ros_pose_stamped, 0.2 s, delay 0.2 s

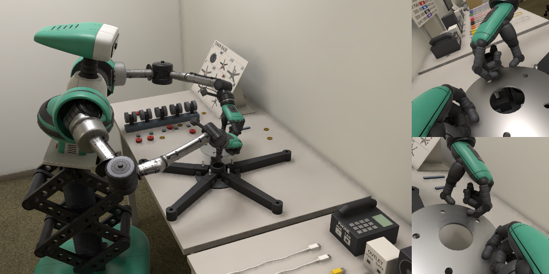R 565 -188 90, -7 32 -94, 76 63 16, 20, tips 13 21 108, 17 69 107, 6 44 75, -10 40 67, -19 34 62. L 594 -71 93, -19 -22 -96, -43 89 -12, 20, tips 13 -21 108, 17 -69 107, 6 -44 74, -10 -40 66, -19 -33 62. Base. Camera 356 -1684 954, 8 88 -46, 99 -11 -3
right_pose: {position: {x: 0.5652, y: -0.1884, z: 0.0903}, orientation: {x: -0.409, y: -0.897, z: -0.135, w: 0.098}}
right_gripper: {position: 0.0201}
right_thumb: {thumb_x: 0.0126, thumb_y: 0.0211, thumb_z: 0.1077}
right_index: {index_x: 0.0171, index_y: 0.0689, index_z: 0.1072}
right_middle: {middle_x: 0.0060, middle_y: 0.0435, middle_z: 0.0748}
right_ring: {ring_x: -0.0098, ring_y: 0.0403, ring_z: 0.0666}
right_little: {little_x: -0.0194, little_y: 0.0338, little_z: 0.0622}
left_pose: {position: {x: 0.5945, y: -0.0707, z: 0.0930}, orientation: {x: 0.214, y: -0.966, z: 0.088, w: 0.116}}
left_gripper: {position: 0.0202}
left_thumb: {thumb_x: 0.0130, thumb_y: -0.0212, thumb_z: 0.1078}
left_index: {index_x: 0.0171, index_y: -0.0693, index_z: 0.1075}
left_middle: {middle_x: 0.0059, middle_y: -0.0436, middle_z: 0.0743}
left_ring: {ring_x: -0.0098, ring_y: -0.0402, ring_z: 0.0664}
left_little: {little_x: -0.0191, little_y: -0.0334, little_z: 0.0621}
base: {forward: 0.0000, left: 0.0000, turn_left: 0.000}

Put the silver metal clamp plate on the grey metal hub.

right_pose: {position: {x: 0.5366, y: -0.2406, z: 0.0846}, orientation: {x: -0.432, y: -0.886, z: -0.137, w: 0.101}}
right_gripper: {position: 0.0172}
right_thumb: {thumb_x: 0.0169, thumb_y: 0.0243, thumb_z: 0.1065}
right_index: {index_x: 0.0170, index_y: 0.0689, index_z: 0.1073}
right_middle: {middle_x: 0.0060, middle_y: 0.0443, middle_z: 0.0745}
right_ring: {ring_x: -0.0099, ring_y: 0.0403, ring_z: 0.0667}
right_little: {little_x: -0.0189, little_y: 0.0338, little_z: 0.0622}
left_pose: {position: {x: 0.5692, y: -0.1351, z: 0.0875}, orientation: {x: 0.193, y: -0.970, z: 0.080, w: 0.122}}
left_gripper: {position: 0.0170}
left_thumb: {thumb_x: 0.0176, thumb_y: -0.0242, thumb_z: 0.1062}
left_index: {index_x: 0.0171, index_y: -0.0692, index_z: 0.1076}
left_middle: {middle_x: 0.0057, middle_y: -0.0437, middle_z: 0.0739}
left_ring: {ring_x: -0.0093, ring_y: -0.0402, ring_z: 0.0660}
left_little: {little_x: -0.0185, little_y: -0.0334, little_z: 0.0621}
base: {forward: 0.0000, left: 0.0001, turn_left: 0.000}
